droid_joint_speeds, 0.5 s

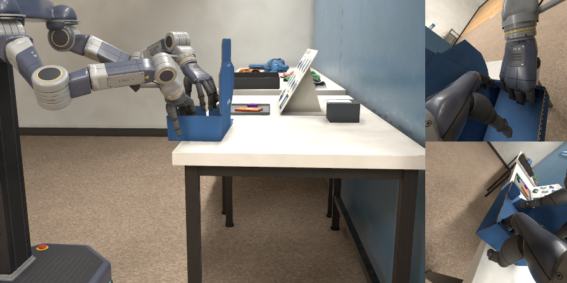R joints 34 66 -69 63 93 -73 -73, 581 -116 816, 15 6 -99, 0 100 6, 30, tips 15 24 124, 21 69 126, 4 69 125, -13 70 121, -28 72 109. L joints 6 70 -57 62 56 -67 -3, 626 -52 886, 4 -1 -100, -68 73 -4, 95, tips 15 12 123, 21 -92 128, 4 -105 125, -12 -106 122, -28 -102 103. Torso joints 489. Base. Camera 853 -1531 1090, -12 97 -21, 99 12 -1

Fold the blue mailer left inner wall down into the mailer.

[-0.07, 0.34, 0.10, 0.03, 0.13, -0.17, 0.36, 0.59, 0.000, -0.012, 0.000, 0.000, 0.012, 0.000, 0.000, 0.012, 0.000, 0.000, 0.012, 0.000, 0.002, 0.013, 0.001, 0.57, -0.17, 0.24, 0.33, 0.33, -0.33, 0.08, 0.00, 0.000, 0.000, 0.000, 0.000, -0.028, -0.005, 0.000, 0.000, 0.000, 0.000, 0.000, 0.000, 0.000, 0.000, 0.000, -0.002, 0.000, 0.000, 0.000]
